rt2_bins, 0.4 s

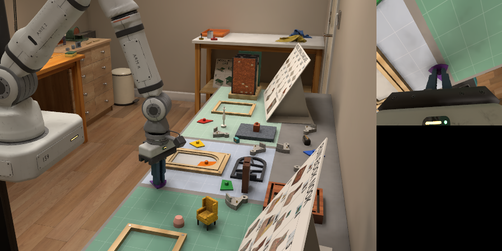R 484 39 18, -1 0 -100, -38 -93 0, 10. Base. Camera 848 -931 580, -25 90 -36, 96 27 0

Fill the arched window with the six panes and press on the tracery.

0 138 145 171 128 128 167 254 128 128 128
